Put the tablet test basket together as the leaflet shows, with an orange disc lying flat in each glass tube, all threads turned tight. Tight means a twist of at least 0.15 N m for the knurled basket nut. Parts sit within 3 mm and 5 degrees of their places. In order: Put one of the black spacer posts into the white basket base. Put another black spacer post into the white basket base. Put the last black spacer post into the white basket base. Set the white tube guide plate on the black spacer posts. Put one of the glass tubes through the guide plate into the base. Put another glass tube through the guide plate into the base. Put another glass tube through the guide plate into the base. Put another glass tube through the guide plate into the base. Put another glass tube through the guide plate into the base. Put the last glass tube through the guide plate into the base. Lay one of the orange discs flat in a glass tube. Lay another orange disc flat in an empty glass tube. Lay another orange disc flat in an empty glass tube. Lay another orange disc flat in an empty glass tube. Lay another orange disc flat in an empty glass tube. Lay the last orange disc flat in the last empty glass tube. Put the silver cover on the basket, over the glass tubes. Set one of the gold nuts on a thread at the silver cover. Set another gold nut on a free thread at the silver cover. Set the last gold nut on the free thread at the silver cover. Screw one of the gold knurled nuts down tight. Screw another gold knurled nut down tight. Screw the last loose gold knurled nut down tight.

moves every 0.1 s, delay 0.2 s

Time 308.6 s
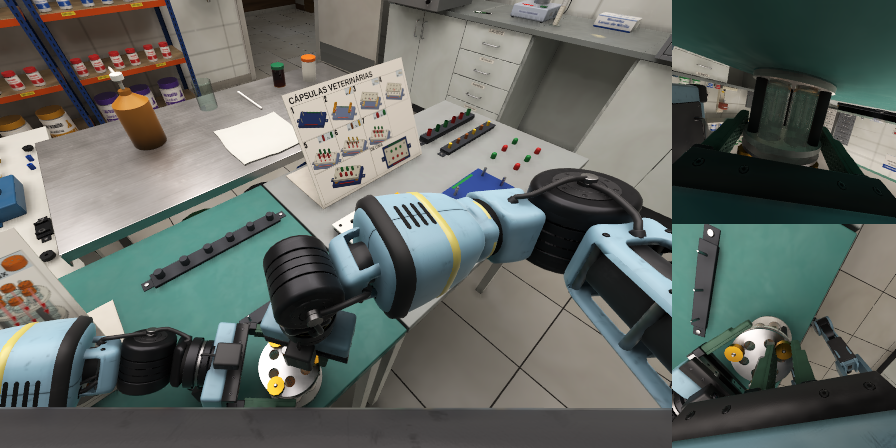C547 R492617290500600500593500464021e567559307 L485626288597526502498500600094e368573264 E500547

R499499499500554501500
R499499500500554501500
R500499500500553501500
R500499500500553500500e501507498
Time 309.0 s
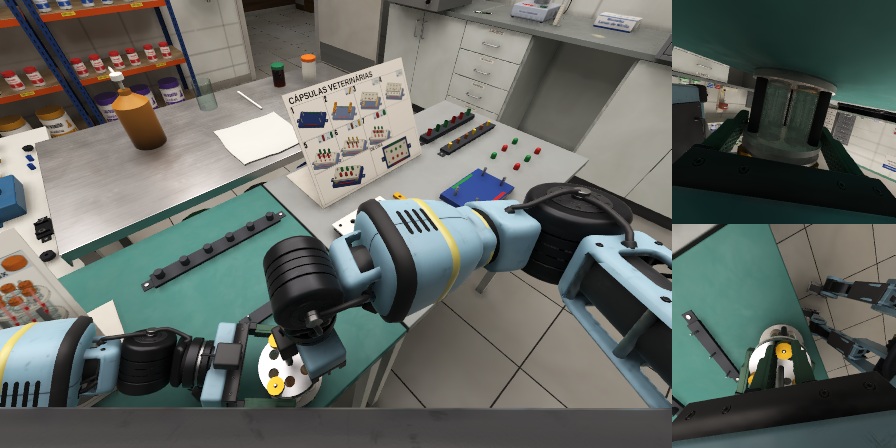C547 R492617290500600500537500407021e567564306 L485626288597526502498500600094e368573264 E500547

R500499499499553500500
R500499500500553501500
R500499500500553500500
R499499500499553500500
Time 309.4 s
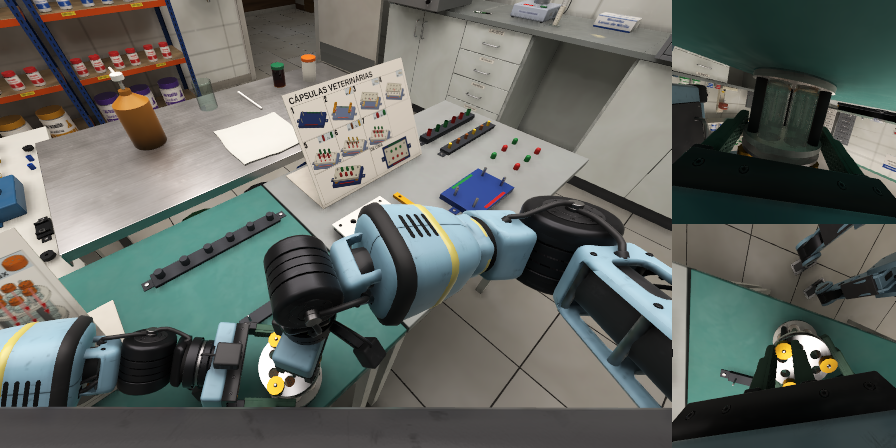C547 R492617290500600500459500409021e567568305 L485626288597526502498500600094e368573264 E500547

R499499499500553500500
R499499499500553500500
R500499500500554501500
R500499500500553501500
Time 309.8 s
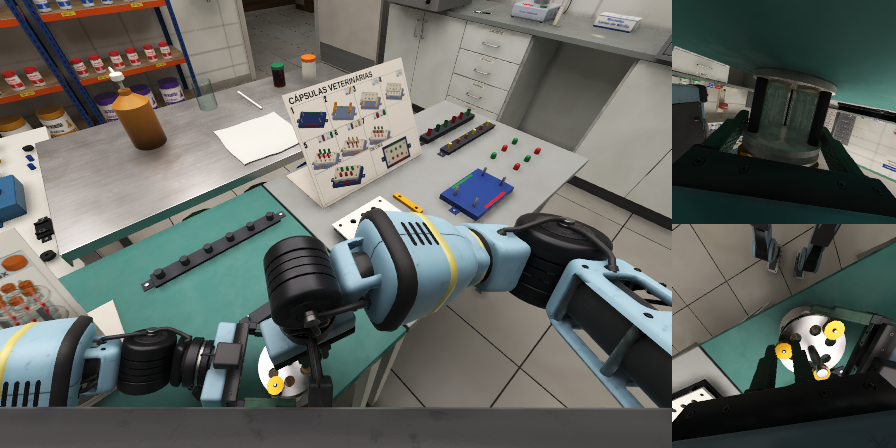C547 R492617290500600500406500467021e566573304 L485626288597526502498500600094e368573264 E500547

R500499500499552501500e500505498
R499499500499551500500e500498501
R499499500499552500500
R499499499500550501500
